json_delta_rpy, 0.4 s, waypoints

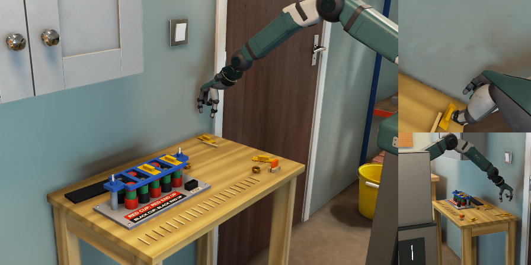R 109 -712 112, 16 -4 -99, -18 -98 1, 29, tips 15 16 125, 15 77 125, 6 43 74. Base. Camera 1309 296 628, -71 -61 -35, -66 75 2

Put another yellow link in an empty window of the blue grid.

{"arm": {"position": {"x": -6.9, "y": -2.7, "z": -86.4}, "rotation": {"roll": 0.6, "pitch": 1.0, "yaw": 1.1}, "thumb": {"thumb_x": -0.3, "thumb_y": 0.2, "thumb_z": -0.8}, "index": {"index_x": 0.0, "index_y": 0.3, "index_z": 0.0}, "middle": {"middle_x": 0.0, "middle_y": 0.0, "middle_z": 0.1}}, "base": {"forward": -0.2, "left": 0.0, "turn_left": 0.0}}
